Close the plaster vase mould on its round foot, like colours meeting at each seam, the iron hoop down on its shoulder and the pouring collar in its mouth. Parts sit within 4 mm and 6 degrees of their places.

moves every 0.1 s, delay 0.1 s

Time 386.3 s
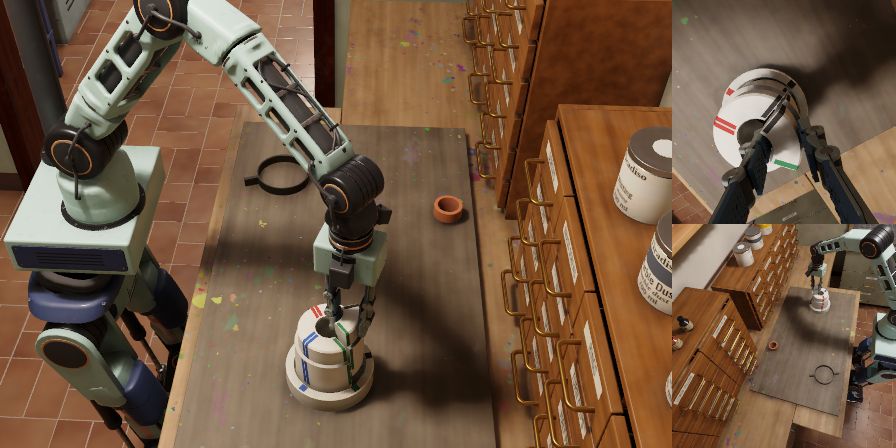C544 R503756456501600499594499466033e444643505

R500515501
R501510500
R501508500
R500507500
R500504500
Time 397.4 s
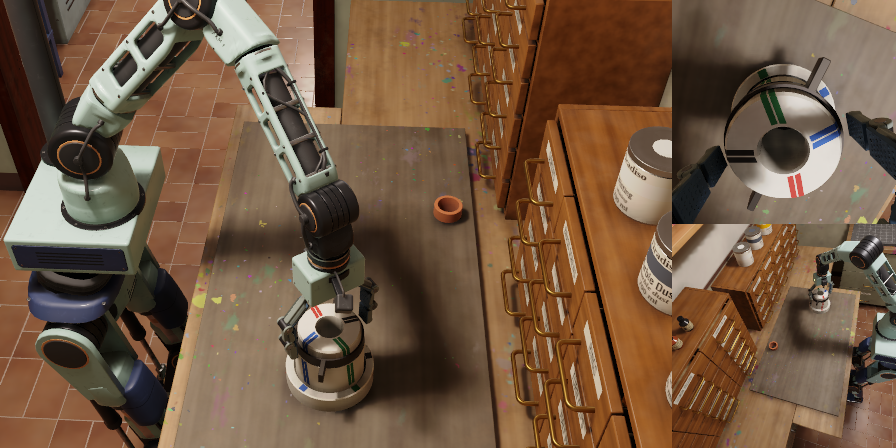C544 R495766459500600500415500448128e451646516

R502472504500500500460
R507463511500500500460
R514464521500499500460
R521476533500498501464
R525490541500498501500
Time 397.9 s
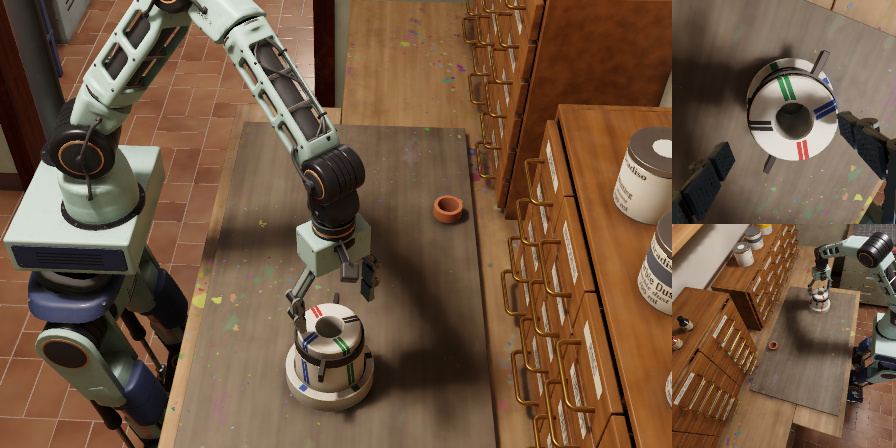C544 R499750466501600500415500447100e443641522

R528498544500497500500
R527502544501497500500
R527504544501497500500
R527506545e510509520
R527508545500498500500
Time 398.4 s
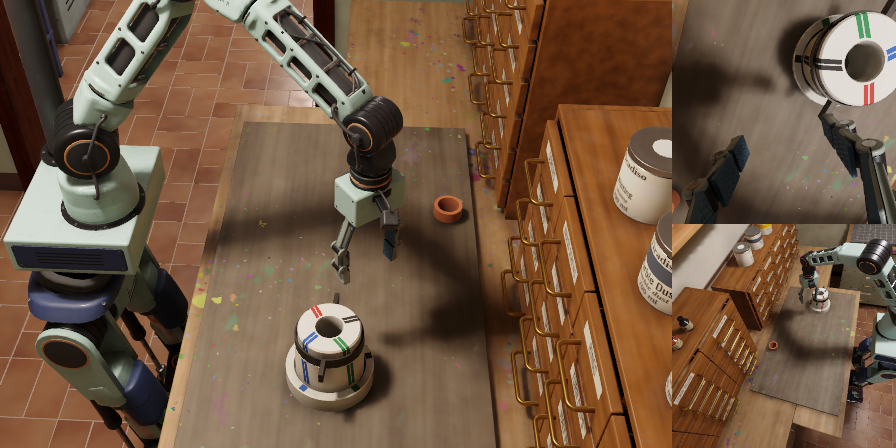C544 R512749487500600500418500443084e445642530

R527510544500497500500
R527512543500497499500
R526513543500497499500
R526514544501497500500
R526514543501497500500
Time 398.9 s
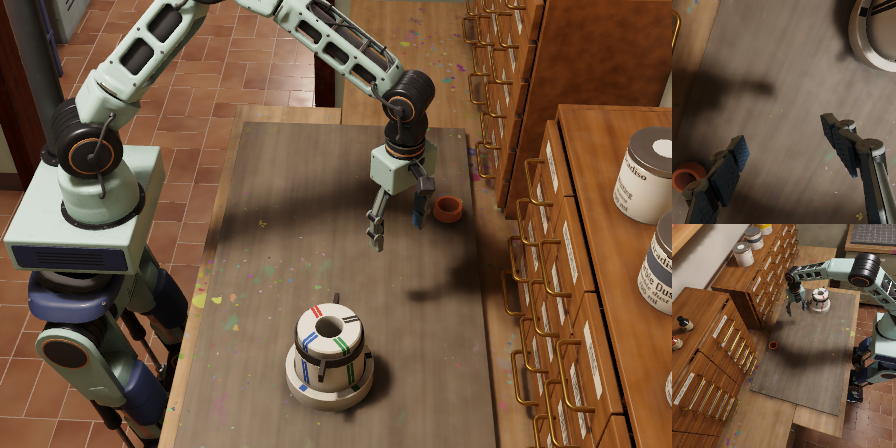C544 R528756513500600499421499439084e454652542

R527515542500497499500
R526515542500498499500
R526514543501498499500
R526514543501497499500
R526515542500497499500e515530516
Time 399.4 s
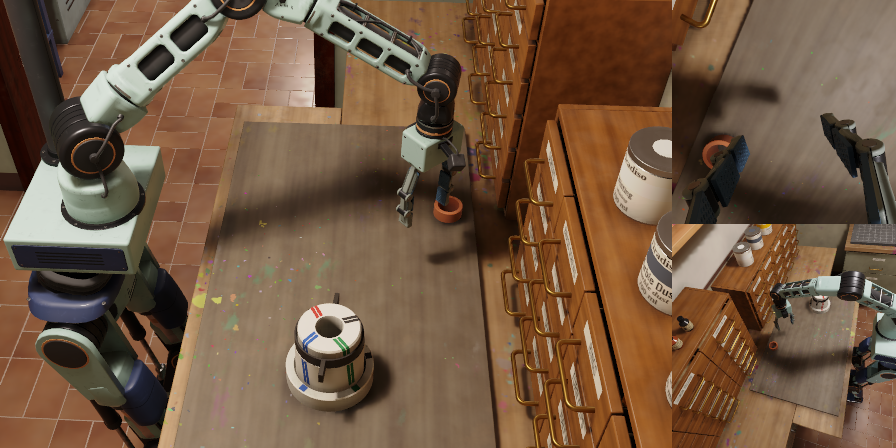C544 R542763537499600500424500436084e462664550

R526517542500498499500
R525519541
R522521535501499499500
R514523521
R506520509
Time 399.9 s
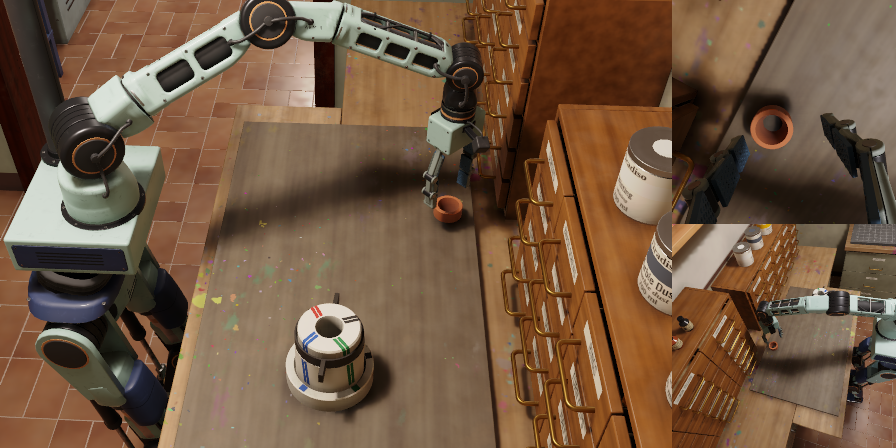C544 R554772556499600500426499433084e469680555

R502510502
hold
R500500500500499500500
hold
R500500500500500500500
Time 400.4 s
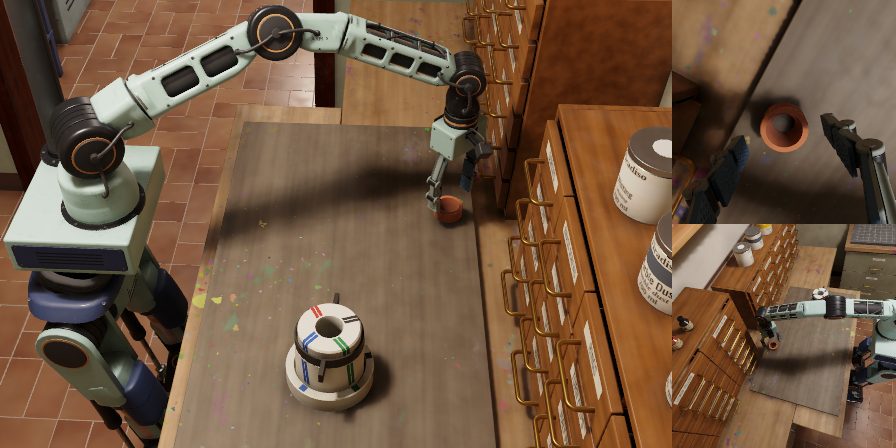C544 R556777559500600500426500433084e471684555

R500504500500500500494
R499513500
R499520501
R500519501
R500514500
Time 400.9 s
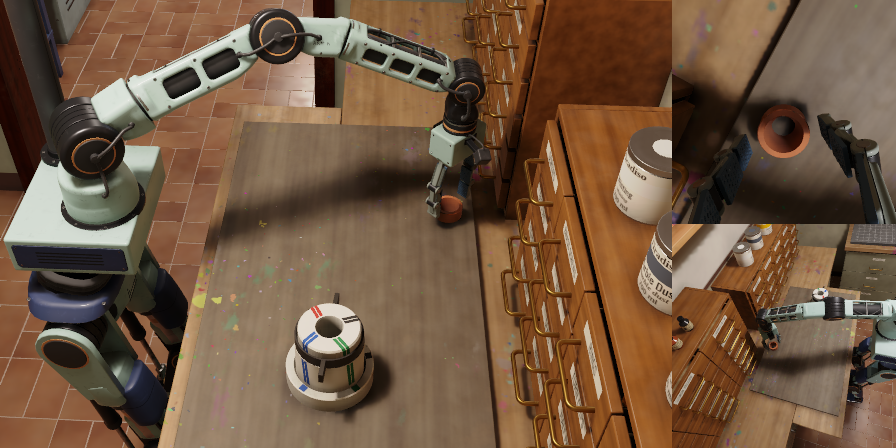C544 R555783559500600500426500433078e472688555

R500507499
hold
hold
R500500500500500500460
R500500500500500500460
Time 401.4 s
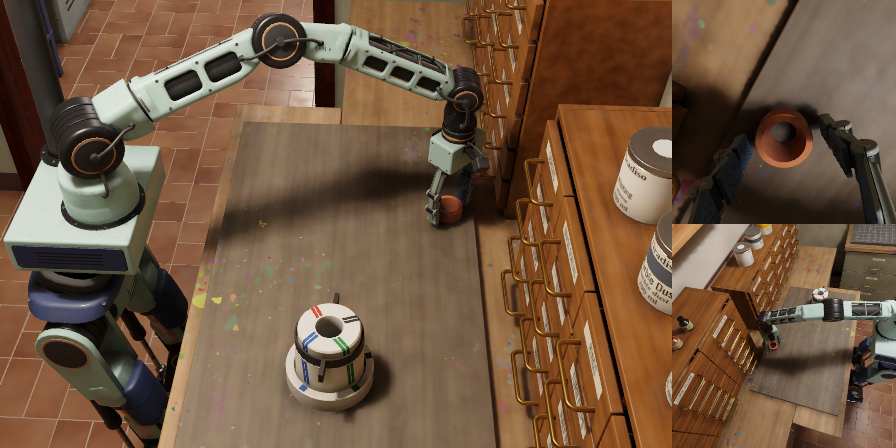C544 R555786559500600500426500433078e472688555

R500500500500500500460
R500500500500500500460
R500500500500500500460
R500500500500500500490
R499496500500500500490
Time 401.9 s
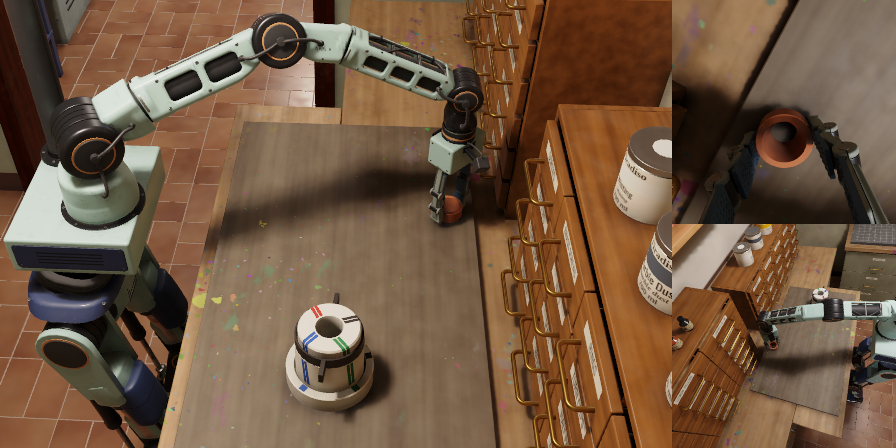C544 R555786559500600500426500433056e472688555

R498486498500501500490
R495477491
R487472477500503500500
R479473465500505500500
R475476459500508500500e483463494
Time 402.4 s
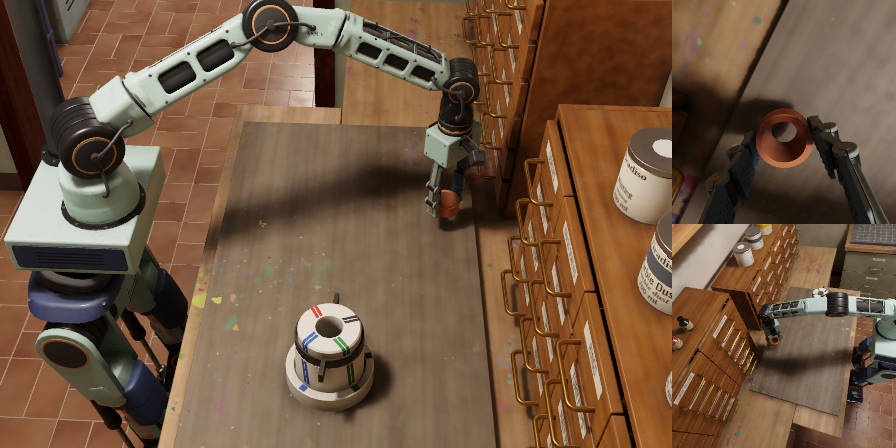C544 R552776552500600500424500435056e469680555

R474480457500510501500
R474482457499511501500
R473482456499512501500
R473482457500512501500
R474483457500512501500
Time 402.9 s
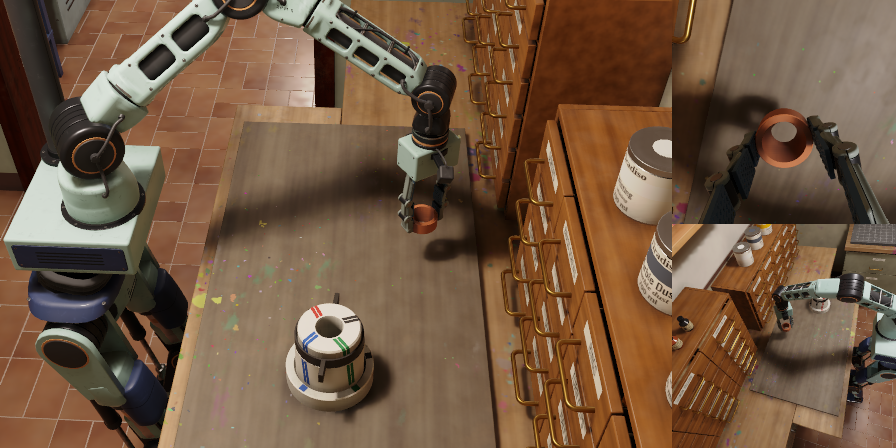C544 R536765527501600501412501453056e458659548

R475483456499512501500
R474482457499511501500
R474482458500511501500
R474482456500511501500e489486488
R474483457500511501500
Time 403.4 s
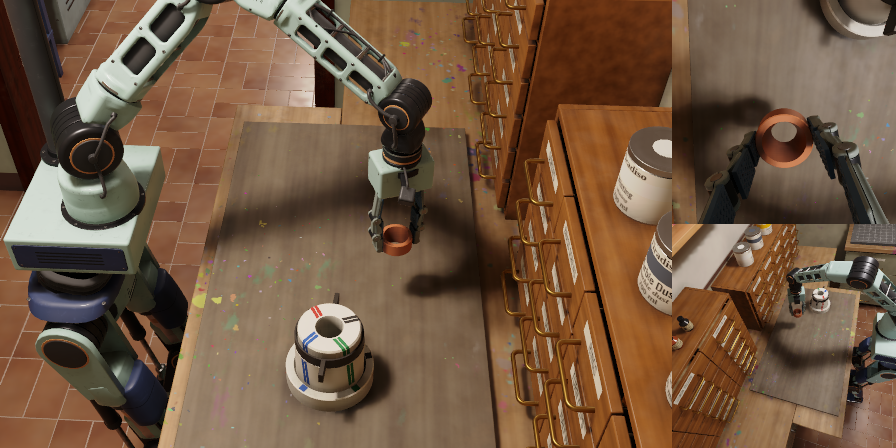C544 R522755503500600500404501473056e451648540

R474485458500511501500
R473486456499512500500
R473488456499512500500
R473490455500511501500
R473493455500510501500
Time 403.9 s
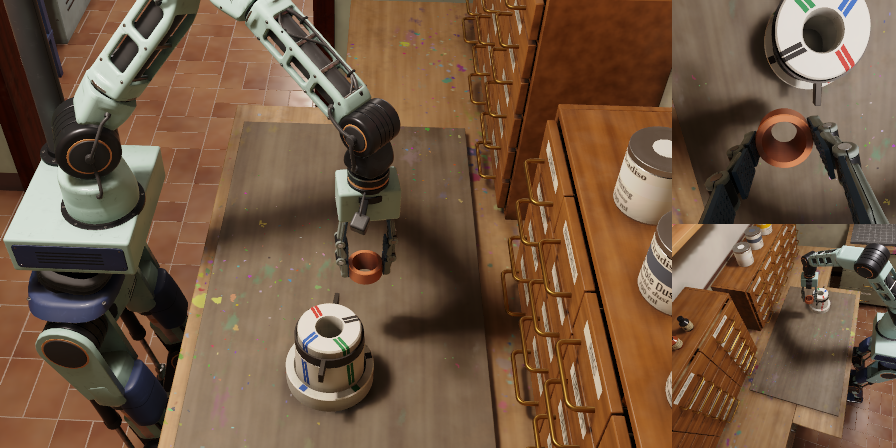C544 R509749482501600500400501493056e447643533

R473497454500508500500
R475500459500506500500
R480503468
R487505478
R494503490
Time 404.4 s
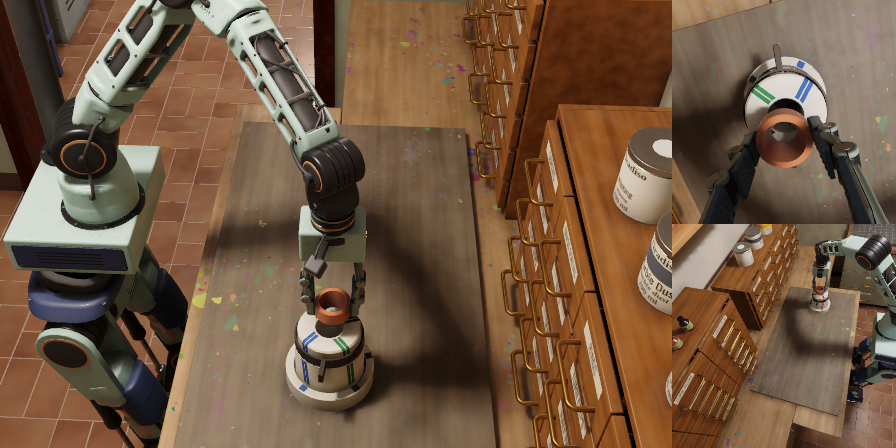C544 R496749460500600501400500503056e446642522

hold
R500499501499500500500
hold
hold
R501506499e505505502
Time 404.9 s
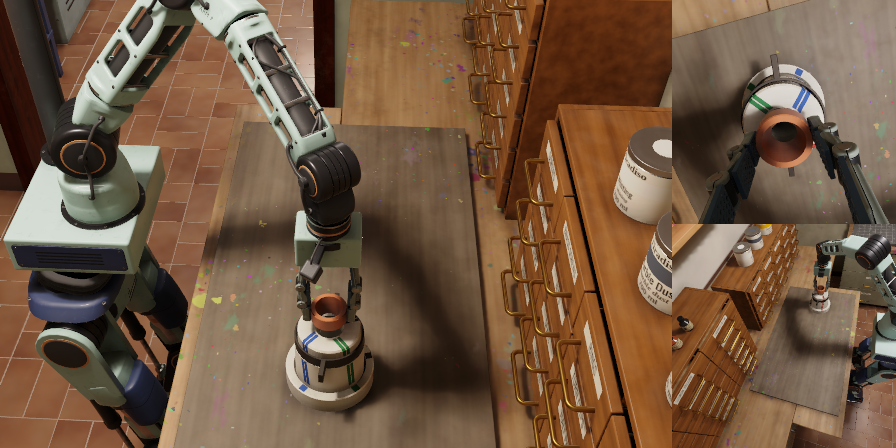C544 R495749459500600500400500504056e446642522

R501512500
R501512500
R500508500
R499507500
R500507500
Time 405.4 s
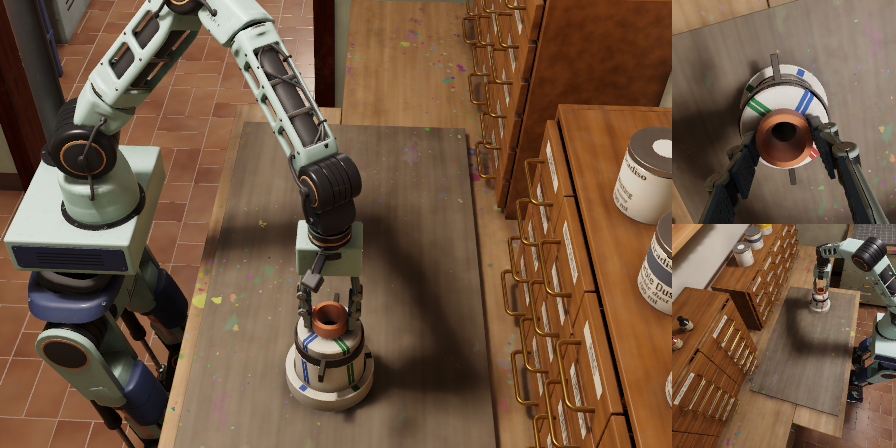C544 R495754459500600500400500504056e449645522

R500504500
hold
hold
R500500500
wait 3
R500500500500500500516
hold
hold
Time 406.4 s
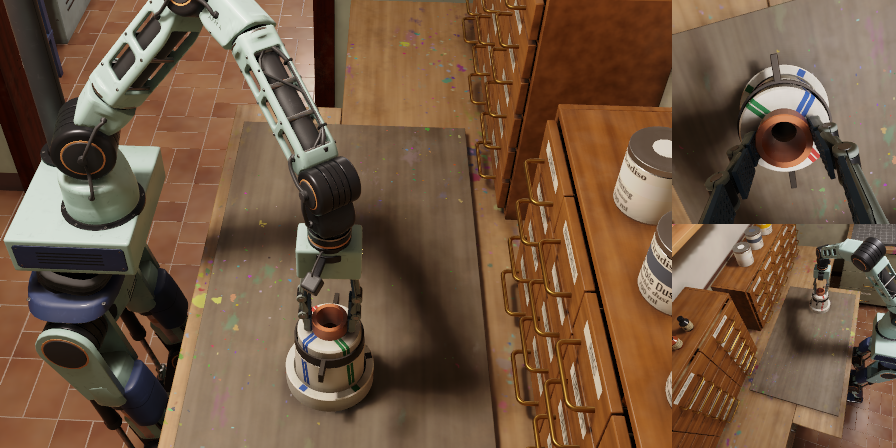C544 R495755459500600500400500504056e449645522

hold
R500497500
R500488500
R499476501500500500538
R496465503
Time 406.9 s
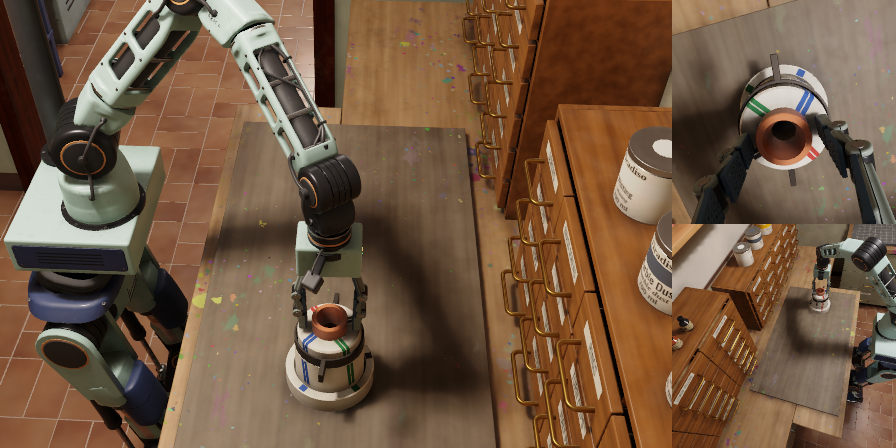C544 R495752459500600500400500504072e447643522

R490462506
R482465511
R478472514
R480480513
R486488509
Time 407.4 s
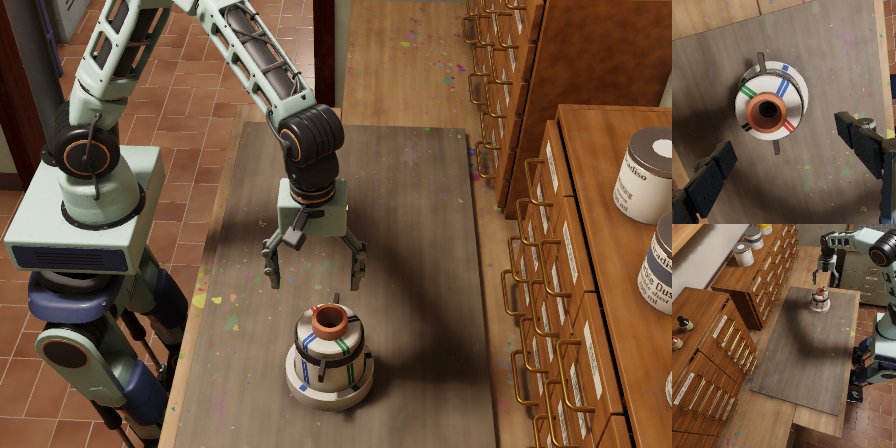C544 R487734464501600500400501504110e430633526

R493495504
hold
hold
hold
hold
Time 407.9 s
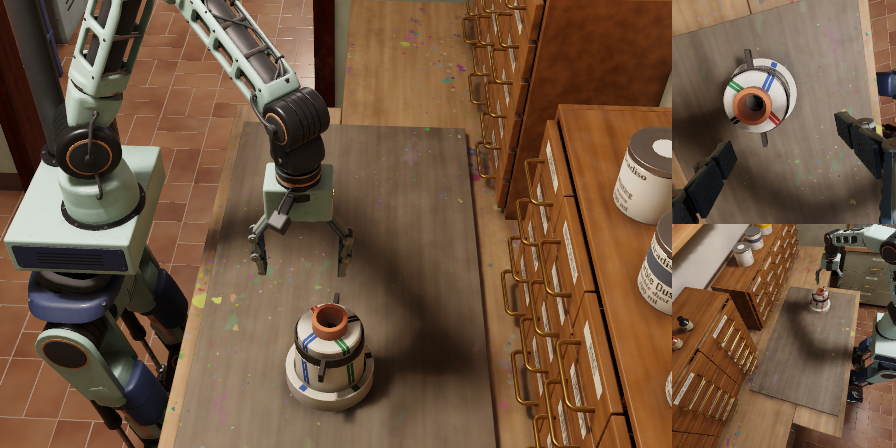C544 R485732465500600500400500504110e428632526

hold
hold
hold
hold
hold
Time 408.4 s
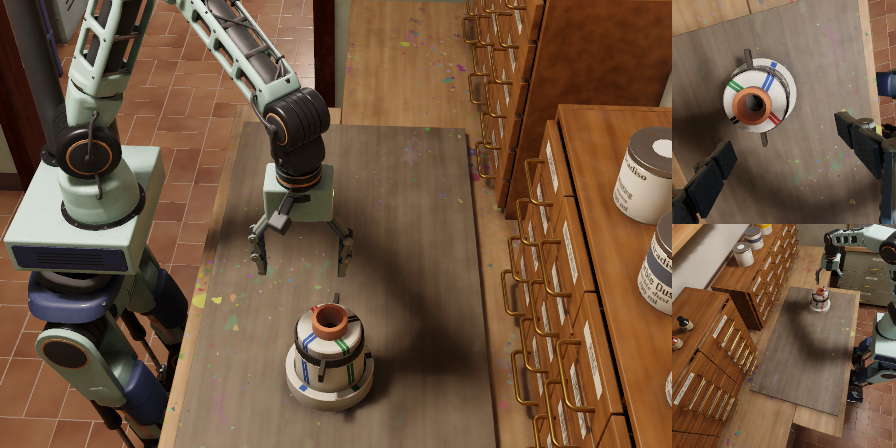C544 R485732465500600500400500504110e428632526

hold
hold
hold
hold
hold
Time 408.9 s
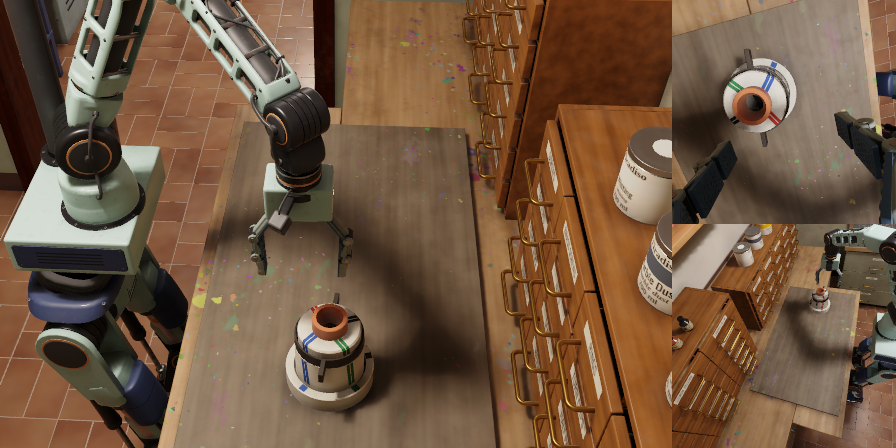C544 R485732465500600500400500504110e428632526

done
